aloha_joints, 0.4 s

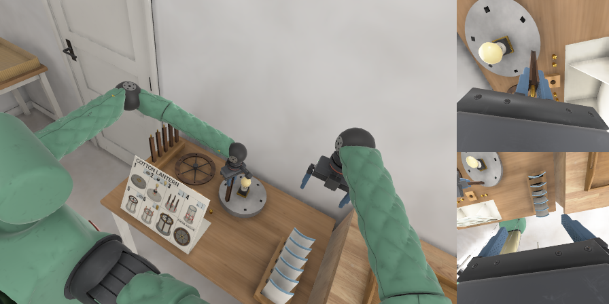R joints 3 113 10 115 116 -91 27, 569 -551 1350, 0 0 -100, 0 -100 0, 110. L joints 89 8 -104 90 -91 75 -33, 719 -202 967, 0 0 -100, -90 44 0, 15. Torso joints 772. Base. Camera 2 -463 1981, 63 26 -73, 49 -86 11
[1.558, 0.133, -1.818, 1.575, -1.597, 1.316, -0.579, 0.14, 0.048, 1.970, 0.170, 2.008, 2.018, -1.586, 0.466, 1.00, 0.772, 0.000, 0.000, 0.000]

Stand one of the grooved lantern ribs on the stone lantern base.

[1.547, 0.130, -1.823, 1.564, -1.596, 1.314, -0.586, 0.00, 0.047, 1.970, 0.170, 2.007, 2.018, -1.586, 0.466, 1.00, 0.772, 0.000, 0.000, 0.000]
